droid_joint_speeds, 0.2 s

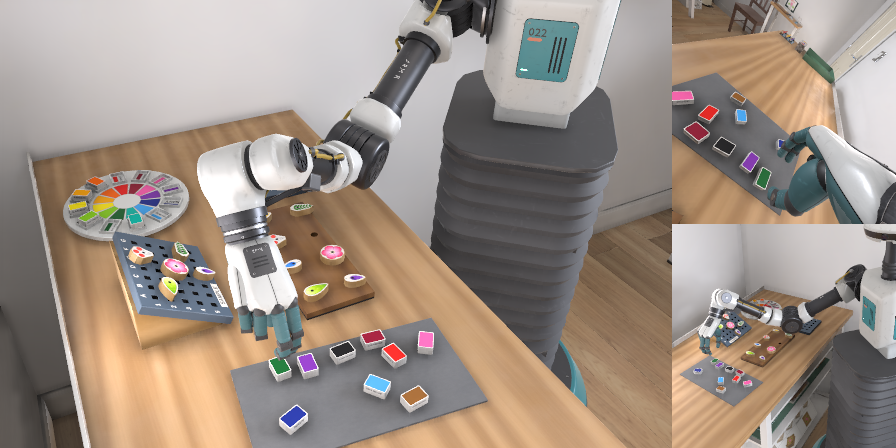R joints 53 18 73 40 -93 -39, 639 -303 82, 0 0 -100, 76 65 0, 43, tips 15 18 124, 24 76 125, 7 76 125, -10 40 66, -21 39 59. Torso joints 274. Base. Camera 1206 -68 703, -78 -21 -58, -27 96 1

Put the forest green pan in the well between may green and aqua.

[-0.12, -0.03, -0.25, 0.05, 0.25, -0.29, 0.56, 0.000, 0.000, 0.000, 0.000, 0.000, 0.000, 0.000, 0.000, 0.000, 0.000, 0.000, 0.000, 0.000, 0.000, 0.000, 0.000, 0.000, 0.000, 0.00]
